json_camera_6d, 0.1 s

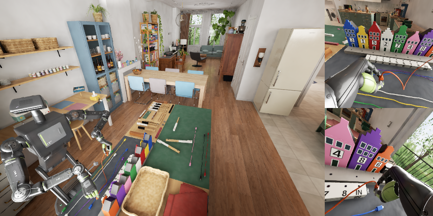R -448 603 933, 24 89 38, 64 15 -76, 1, tips 15 36 123, 16 59 125, 6 45 62, -10 43 56, -22 42 51. L -497 414 1224, 8 99 -15, -99 6 -10, 1, tips 15 -36 124, 15 -60 126, 7 -45 64, -10 -43 58, -22 -42 52. Base. Camera 1077, -2 -86 -51
{"right": {"position": [-0.448, 0.603, 0.933], "rotation": [0.733, -0.424, 0.532, 0.637, 0.152, -0.756], "gripper": 0.001, "thumb": [0.015, 0.036, 0.123], "index": [0.016, 0.059, 0.125], "middle": [0.006, 0.045, 0.062], "ring": [-0.010, 0.043, 0.056], "little": [-0.022, 0.042, 0.051]}, "left": {"position": [-0.497, 0.414, 1.224], "rotation": [0.093, -0.159, -0.983, -0.993, 0.064, -0.104], "gripper": 0.001, "thumb": [0.015, -0.036, 0.124], "index": [0.015, -0.060, 0.126], "middle": [0.007, -0.045, 0.064], "ring": [-0.010, -0.043, 0.058], "little": [-0.022, -0.042, 0.052]}, "base": [0.000, 0.000, 0.000]}

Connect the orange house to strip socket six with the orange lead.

{"right": {"position": [-0.458, 0.611, 0.919], "rotation": [0.779, -0.539, 0.321, 0.512, 0.249, -0.822], "gripper": 0.000, "thumb": [0.016, 0.045, 0.120], "index": [0.017, 0.049, 0.122], "middle": [0.006, 0.046, 0.062], "ring": [-0.010, 0.043, 0.056], "little": [-0.021, 0.042, 0.051]}, "left": {"position": [-0.498, 0.434, 1.196], "rotation": [0.093, -0.159, -0.983, -0.992, 0.066, -0.104], "gripper": 0.000, "thumb": [0.016, -0.044, 0.122], "index": [0.016, -0.053, 0.124], "middle": [0.007, -0.044, 0.064], "ring": [-0.010, -0.043, 0.057], "little": [-0.021, -0.042, 0.052]}, "base": [0.000, 0.000, 0.000]}
